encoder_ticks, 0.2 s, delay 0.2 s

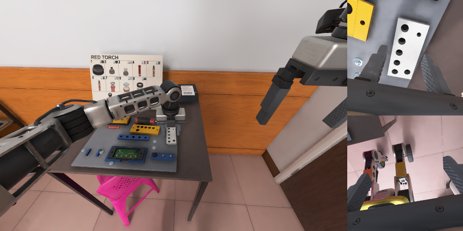R joints 129 57 -92 123 -55 103 -110, 301 -205 313, 0 0 -100, 0 -100 0, 110. L joints 71 14 -78 75 70 -93 65, 494 40 39, 0 0 -100, 10 -99 0, 53. Torso joints 380. Base. Camera 124 5 461, 75 5 -66, 6 -100 0
3514,2696,999,3448,1422,3222,796,110,2857,2209,1164,2906,2849,995,2784,53,380,0,0,2048

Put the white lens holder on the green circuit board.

3514,2696,999,3449,1422,3222,796,110,2849,2208,1160,2901,2843,1003,2782,53,380,0,0,2048
